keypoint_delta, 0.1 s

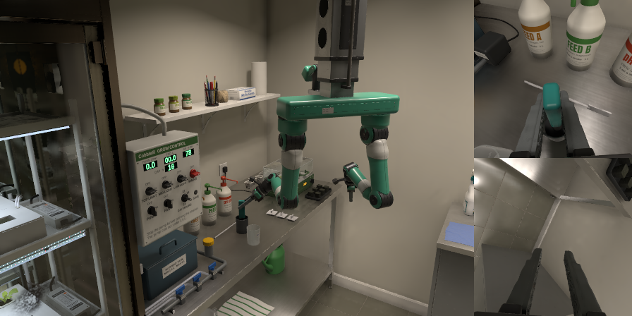R 620 795 1873, 21 84 50, 18 -54 82, 33. L -2 816 1825, -76 64 8, 11 0 99, 19. Base. Camera 1869, -1 28 96, 100 3 0

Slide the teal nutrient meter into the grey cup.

R500500500 L500501500505500540496500460 B500500500
